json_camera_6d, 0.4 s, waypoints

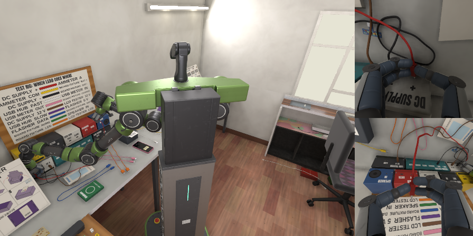R -538 15 1293, -48 69 54, -33 43 -84, 4, tips 0 -14 128, 12 7 130, -12 7 131. L -867 362 1175, 3 75 67, -67 51 -54, 3, tips 0 9 127, 12 -11 130, -12 -11 132. Base. Camera 1757, 2 -86 -50
{"right": {"position": [-0.538, 0.015, 1.293], "rotation": [0.811, 0.585, -0.023, -0.332, 0.427, -0.841], "gripper": 0.004, "thumb": [0.000, -0.014, 0.128], "index": [0.012, 0.007, 0.130], "middle": [-0.012, 0.007, 0.131]}, "left": {"position": [-0.867, 0.362, 1.175], "rotation": [0.737, 0.431, -0.520, -0.675, 0.508, -0.536], "gripper": 0.003, "thumb": [0.000, 0.009, 0.127], "index": [0.012, -0.011, 0.130], "middle": [-0.012, -0.011, 0.132]}, "base": [0.000, 0.000, 0.000]}

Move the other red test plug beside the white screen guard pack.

{"right": {"position": [-0.540, 0.015, 1.296], "rotation": [0.812, 0.584, -0.025, -0.332, 0.426, -0.842], "gripper": 0.000, "thumb": [0.000, -0.008, 0.124], "index": [0.012, 0.002, 0.127], "middle": [-0.012, 0.000, 0.127]}, "left": {"position": [-0.869, 0.361, 1.179], "rotation": [0.739, 0.426, -0.522, -0.673, 0.512, -0.535], "gripper": 0.000, "thumb": [0.000, -0.002, 0.118], "index": [0.012, 0.002, 0.122], "middle": [-0.012, 0.003, 0.123]}, "base": [0.000, 0.000, 0.000]}
